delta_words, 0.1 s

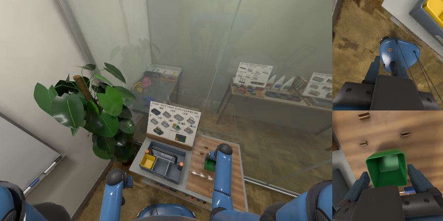R 346 835 312, 3 100 9, 94 0 -35, 94. L -235 804 156, 0 100 5, 100 0 10, 36. Base. Camera 994, 0 71 71, 100 0 0

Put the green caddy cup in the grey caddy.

R down 1 tipaway 0 close 40 L right 0 B500500500
